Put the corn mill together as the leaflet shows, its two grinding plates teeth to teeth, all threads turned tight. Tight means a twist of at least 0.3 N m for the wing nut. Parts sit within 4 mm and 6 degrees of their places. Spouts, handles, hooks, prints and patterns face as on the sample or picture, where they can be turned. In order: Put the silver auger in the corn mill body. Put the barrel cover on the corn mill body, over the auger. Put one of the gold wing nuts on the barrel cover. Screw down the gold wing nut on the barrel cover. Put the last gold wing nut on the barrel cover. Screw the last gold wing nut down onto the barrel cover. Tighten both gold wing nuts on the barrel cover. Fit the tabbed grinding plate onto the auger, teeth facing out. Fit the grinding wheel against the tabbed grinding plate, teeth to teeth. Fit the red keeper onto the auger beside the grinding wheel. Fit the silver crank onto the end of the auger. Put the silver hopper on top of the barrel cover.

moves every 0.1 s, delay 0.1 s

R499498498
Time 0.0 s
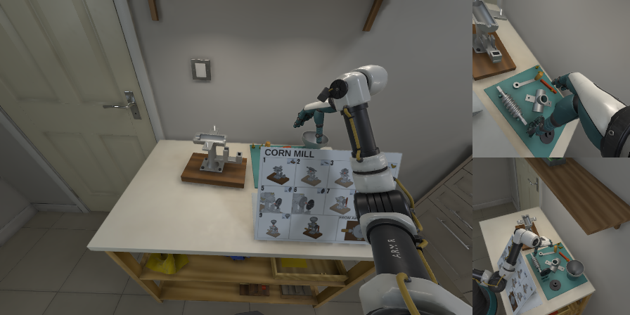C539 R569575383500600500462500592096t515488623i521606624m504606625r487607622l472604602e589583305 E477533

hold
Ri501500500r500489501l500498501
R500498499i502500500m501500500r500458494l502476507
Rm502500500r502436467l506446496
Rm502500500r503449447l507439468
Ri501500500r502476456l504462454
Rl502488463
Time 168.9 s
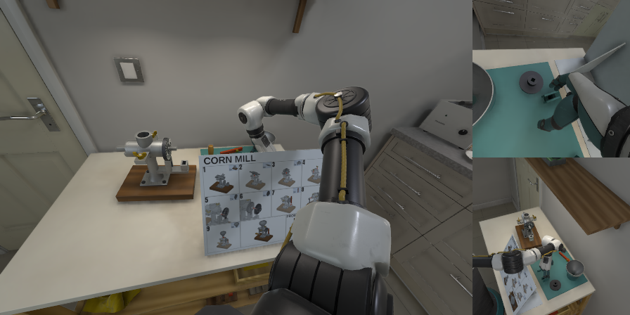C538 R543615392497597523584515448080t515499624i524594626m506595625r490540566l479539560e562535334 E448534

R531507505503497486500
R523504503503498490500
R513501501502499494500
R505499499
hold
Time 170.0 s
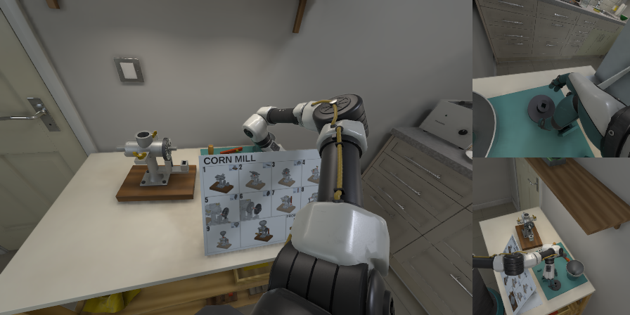C538 R557621395515595527588500452070t515505624i524590626m506590625r490540566l479539560e560538335 E448534

R501515501500500500500t500506500i500496500m500495500
R502512501t500505500i500496500m500495500
R501508500t500505500i500496500m500495500
R501504499t500505500i500496500m500495500
Ri500495500m500495500
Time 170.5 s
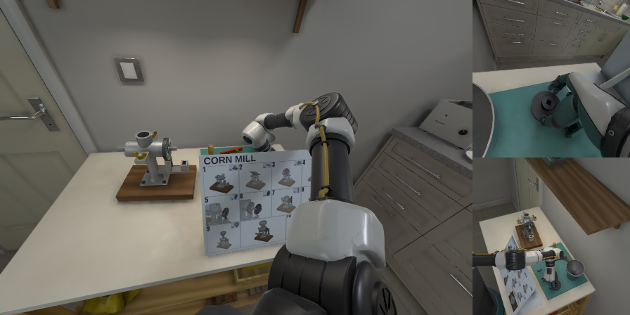C538 R557628396516595527588499452057t515512624i524584626m506583625r490540566l479539560e556539337 E448534

Rt500504500i500495500m500495500
R500498498t500504500i500495500m500495500
Rt500504500i500495500m500495500
Rt500503500i500495500m500495500
Rt500503500i500495500m500495500
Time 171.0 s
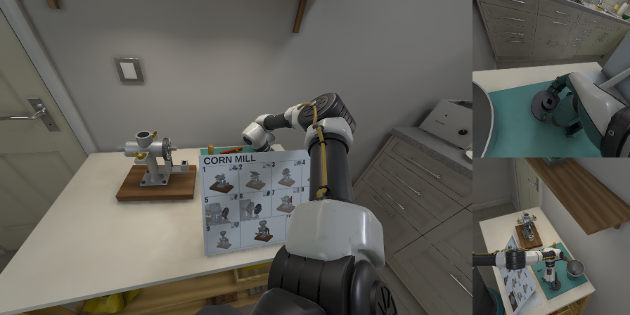C538 R557628396515595527588500452042t515518624i524576626m506574625r490540566l479539560e556539337 E448534

Rt500503500i500494500m500495500
Rt500504500i500494500m500495500
Rt500504500i500494500m500495500
Rt500504500i500494500m500495500
Rt500504500i500494500m500495500
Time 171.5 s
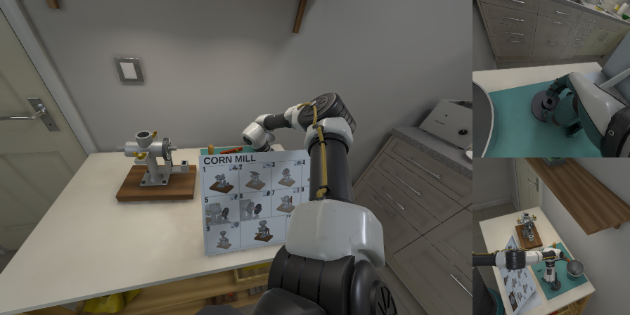C538 R557628396515595527588500452030t515522624i524568626m506568625r490540566l479539560e556539337 E448534

Rt500504500i500494500m500500499
Rt500506499i499496499m500497499
Rt501519495i498491497m500491496r500501498l500500498
Rt503530489i498486494m499485494r500500497l501500497
Rt502524493i498488496m500489496
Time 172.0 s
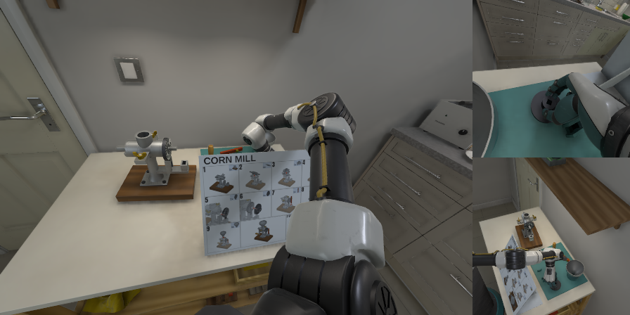C538 R557628396515595527588500452024t515525624i524564625m506565625r490540564l479539558e556539337 E448534

Rt503525492i498487496m500488496r500500497l501501497
Rm500487496r500500497
Rt503526491i498486495m499487495l500500498
Rt503527491r500500497l500500498
R501497498t503528490i498485495m500486494l500500498
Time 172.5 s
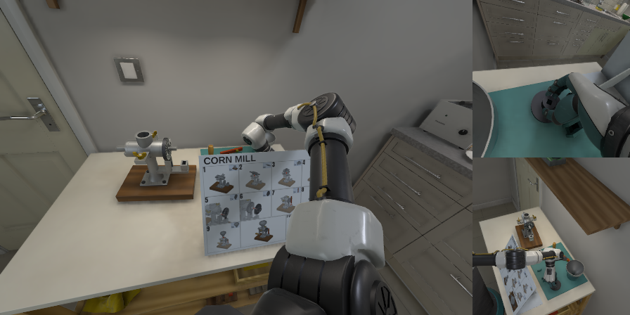C538 R557628396515595527588500452024t515525624i524564625m506565625r490540561l479540555e556539337 E448534

R501494498r500501497l500501498
R500490498t503529490l500501498
R499482498500500501500t503532488i497483494m499484493r500501498
R497476497499501502500t503534487m498483493r500501499
R492471496498504505500r500501499l500501499
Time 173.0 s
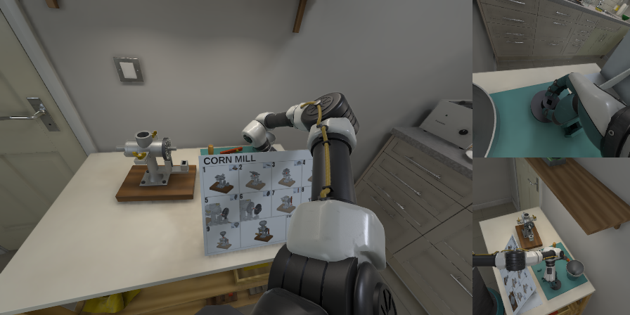C538 R557624396514595527588500452024t515525624i525564625m507564625r490541557l478541552e559538335 E448534

R485470495497507509500r500501499
R477473493495510514500r499501499
R470476491493513518500
R465478490492514521500
R464481489491514522500
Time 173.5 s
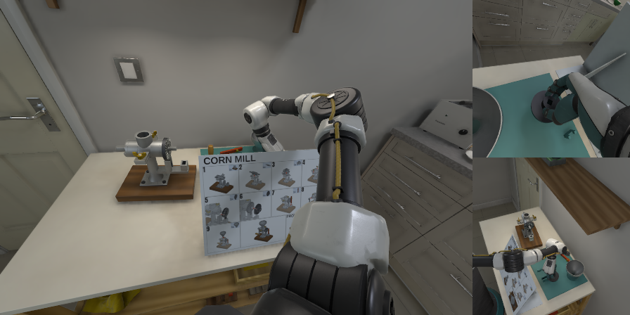C538 R544611393495598517576515437023t515526624i525563625m505564625r490542556l478542551e559534335 E448534

R463483489491514522500
R464485490492514521500
R464485490492514521500
R466486491491513520500
R467487492491512520500
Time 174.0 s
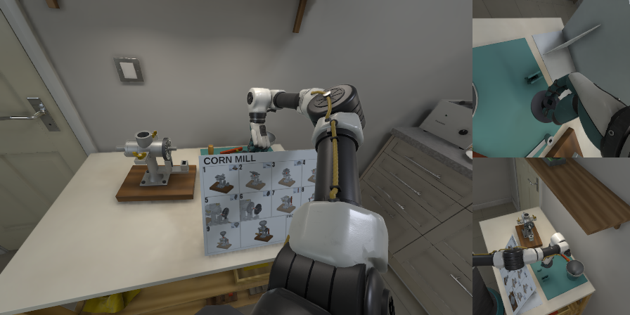C538 R523604388461592508548528417023t515526624i525564625m505565625r490542556l478542551e558534335 E448534

R468488492492512519500
R471489493492511517500
R475490494493509515500
R482492495495507511500
R490494496497505507500
